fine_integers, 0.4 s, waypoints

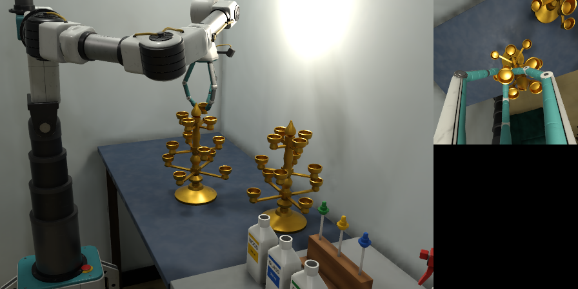R 483 -218 297, 0 0 -100, -76 -65 0, 32, tips 0 -23 198, 19 11 199, -19 11 199. Base. Camera -6 -1597 719, 34 87 -35, 93 -35 2
48258,-21791,29727,28508,-13197,25,3212,0,-2340,19840,1904,1110,19853,-1899,1097,19857,0,0,0

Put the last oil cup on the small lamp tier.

48275,-21756,28728,28521,-13209,12,1756,0,-1516,19624,772,468,19462,-619,373,19434,-6,66,1
